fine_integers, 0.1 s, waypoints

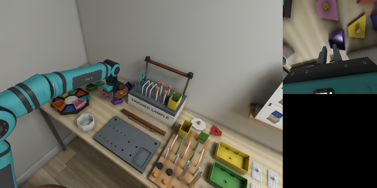R 732 -281 68, 0 0 -100, 86 -50 -1, 20. Base. Camera 45 -512 764, 73 5 -68, 13 -99 7
73214,-28091,6773,-27179,-15648,32,2011,0,0,0

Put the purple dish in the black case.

73182,-28036,6449,-27156,-15748,80,2010,2,-1,0
